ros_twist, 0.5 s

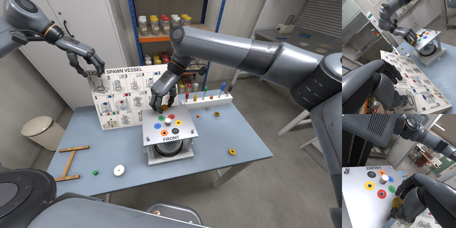R 465 101 198, -5 4 -100, -76 64 7, 34, tips 16 21 124, 26 72 125, 6 72 125, -13 40 67. L 524 420 281, 0 0 -100, -34 94 0, 40, tips 16 -18 123, 26 -75 125, 6 -75 125, -13 -40 67. Base. Head 10 48. Camera 129 14 540, 66 12 -74, 18 -98 0

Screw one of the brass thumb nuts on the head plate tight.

right_twist: {linear: {x: 0.006, y: -0.002, z: -0.001}, angular: {x: 0.02, y: 0.00, z: 1.84}}
right_gripper: {position: 0.034}
right_thumb: {thumb_x: 0.000, thumb_y: 0.000, thumb_z: 0.000}
right_index: {index_x: 0.000, index_y: 0.000, index_z: 0.000}
right_middle: {middle_x: 0.000, middle_y: 0.000, middle_z: 0.000}
right_ring: {ring_x: 0.000, ring_y: 0.000, ring_z: 0.000}
left_twist: {linear: {x: 0.000, y: 0.000, z: 0.000}, angular: {x: 0.00, y: 0.00, z: 0.00}}
left_gripper: {position: 0.040}
left_thumb: {thumb_x: 0.000, thumb_y: 0.000, thumb_z: 0.000}
left_index: {index_x: 0.000, index_y: 0.000, index_z: 0.000}
left_middle: {middle_x: 0.000, middle_y: 0.000, middle_z: 0.000}
left_ring: {ring_x: 0.000, ring_y: 0.000, ring_z: 0.000}
cmd_vel: {linear: {x: 0.000, y: 0.000}, angular: {z: 0.000}}
head: {pan: 0.00, tilt: 0.00}
